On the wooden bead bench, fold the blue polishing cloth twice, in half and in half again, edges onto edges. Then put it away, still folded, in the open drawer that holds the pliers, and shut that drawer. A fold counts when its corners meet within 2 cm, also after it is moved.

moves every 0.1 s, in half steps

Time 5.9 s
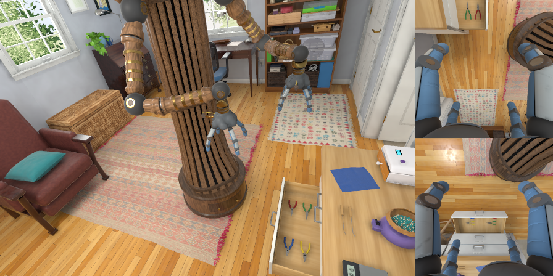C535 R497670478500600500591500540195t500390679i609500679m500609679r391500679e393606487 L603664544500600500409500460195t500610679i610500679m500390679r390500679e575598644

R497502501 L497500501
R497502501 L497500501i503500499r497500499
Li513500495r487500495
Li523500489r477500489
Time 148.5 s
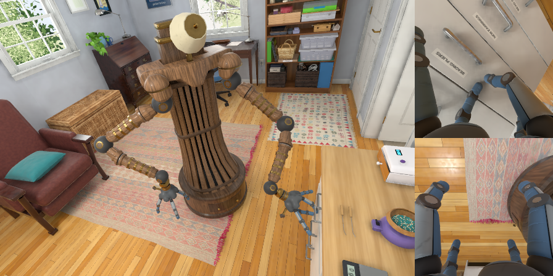C535 R390802487500600500591500540195t500390679i609500679m500609679r391500679e306679517 L608794445580550468453586519012t500514679i646500658m500482680r354500658e591701545

Lm499484506
L517498499m499485506
L517498499m499485506
L518500497m499486506
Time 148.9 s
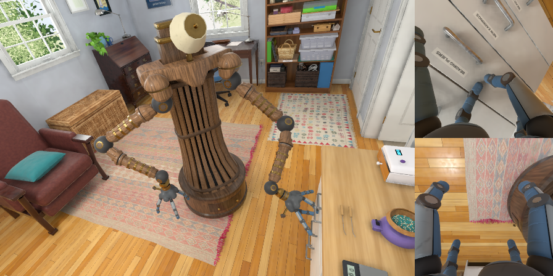C535 R390802487500600500591500540195t500390679i609500679m500609679r391500679e306679517 L609793445580550468453586519011t500514679i646500658m500484680r354500658e591701545

L518500497e500492492
L499502502500500500500m499486506e501498498
Le499504502
L504500501m499488505
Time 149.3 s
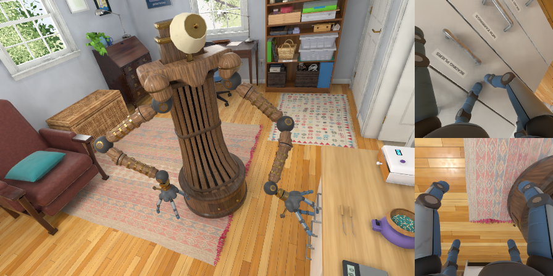C535 R390802487500600500591500540195t500390679i609500679m500609679r391500679e306679517 L609794445580550468453586519013t500514679i646500658m500481682r354500658e591702545

Lm499491503
L508498500m499491503
Lm499492503
L506498502500498500500m499493503
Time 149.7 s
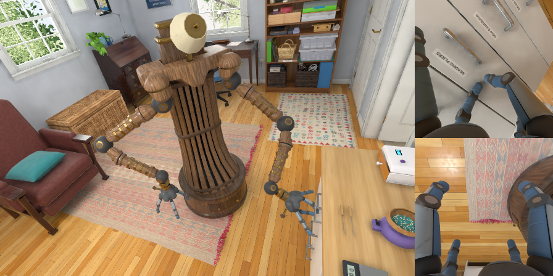C535 R390802487500600500591500540195t500390679i609500679m500609679r391500679e306679517 L609794445580550468453586519012t500514679i646500658m500482681r354500658e591701545

L506498502m499494503
L508500500498498499500
Lm499495502
L510500501m499495502
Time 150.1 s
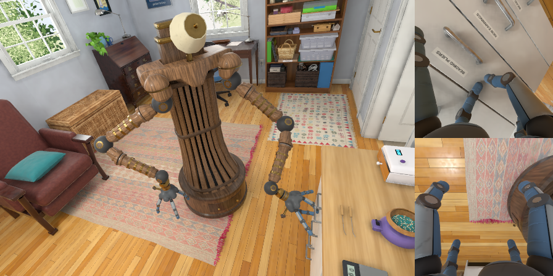C535 R390802487500600500591500540195t500390679i609500679m500609679r391500679e306679517 L609793445581550469453587518011t500514679i646500658m500483680r354500658e591702545

L511500499m498496502
L511500499
L511502499m498495502
hold
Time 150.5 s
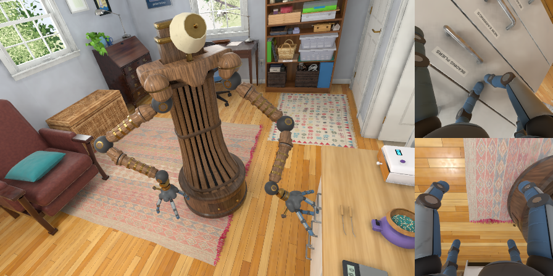C535 R390802487500600500591500540195t500390679i609500679m500609679r391500679e306679517 L610793444581550469454587518007t500514679i646500658m500487678r354500658e591702545

L511502499
L511502499
L513502500m499492504
hold
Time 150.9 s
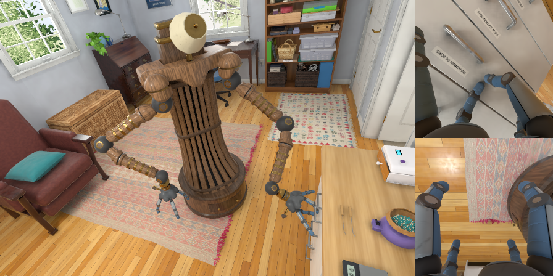C535 R390802487500600500591500540195t500390679i609500679m500609679r391500679e306679517 L610793444581550469454587518005t500514679i646500658m499489677r354500658e591702545

L499502502m500490505
Lm500489506
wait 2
L506500502
hold
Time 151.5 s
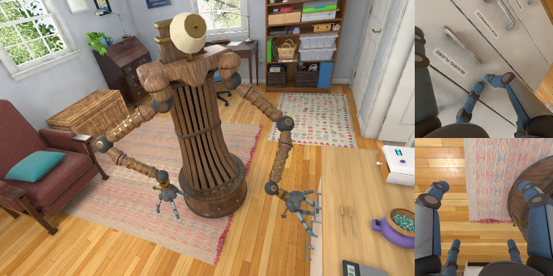C535 R390802487500600500591500540195t500390679i609500679m500609679r391500679e306679517 L610793444581550469453587518008t500514679i646500658m499487679r354500658e591702545

L501500504t500503500m500487504
L479496512503498503500t500509500m500480503
L456490520504498508500t500514500m500474502
L443484522503500509500t500516500m500481498
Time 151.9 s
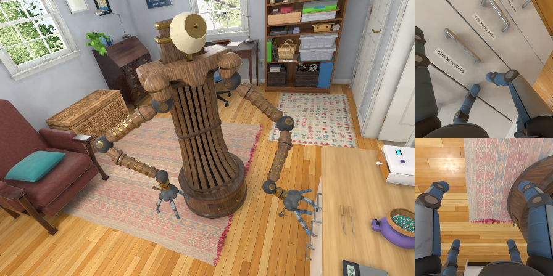C535 R390802487500600500591500540195t500390679i609500679m500609679r391500679e306679517 L605792447579553470451585519033t500522679i646500658m500470682r354500658e591702546

L443476522505500512500t500517500e513490506
L440462523507498517500m500496498e518482508
L436450524509498519500m500500499e522482511
L435444526509500519500e520482510
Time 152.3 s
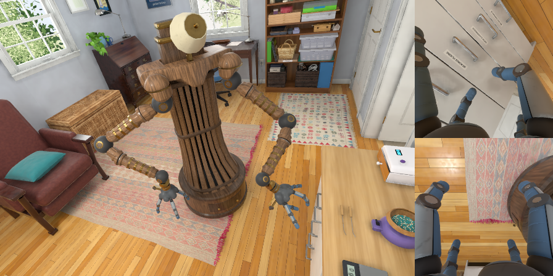C535 R390802487500600500591500540195t500390679i609500679m500609679r391500679e306679517 L591784452572563473441577523059t500539679i646500658m500460679r354500658e595699549

L437442526508500521500e518484510
L436442524508498521500e513486506
L443448522507498519500
L467470513505500510500
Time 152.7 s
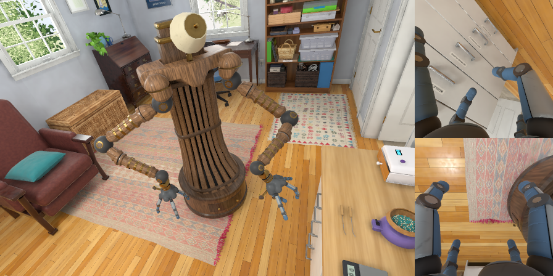C535 R390802487500600500591500540195t500390679i609500679m500609679r391500679e306679517 L577772457561575476430566527059t500539679i646500658m500460679r354500658e599697552

hold
L500500500
hold
hold
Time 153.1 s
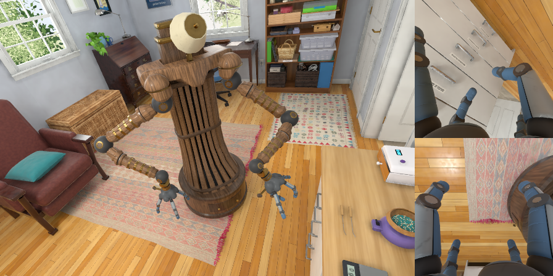C535 R390802487500600500591500540195t500390679i609500679m500609679r391500679e306679517 L575771458561576477429565528059t500539679i646500658m500460679r354500658e599697551

hold
hold
hold
hold
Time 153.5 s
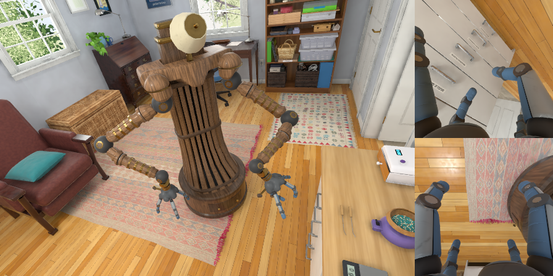C535 R390802487500600500591500540195t500390679i609500679m500609679r391500679e306679517 L575771458561576477429565528059t500539679i646500658m500460679r354500658e598697551

hold
hold
hold
hold
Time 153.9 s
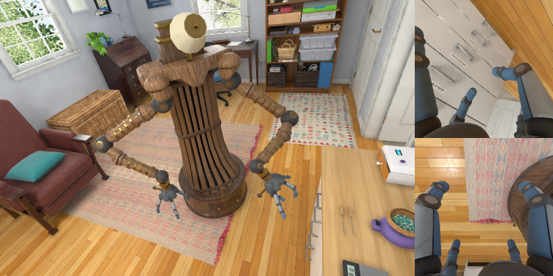C535 R390802487500600500591500540195t500390679i609500679m500609679r391500679e306679517 L575771458561576477429565528059t500539679i646500658m500460679r354500658e598697551

done
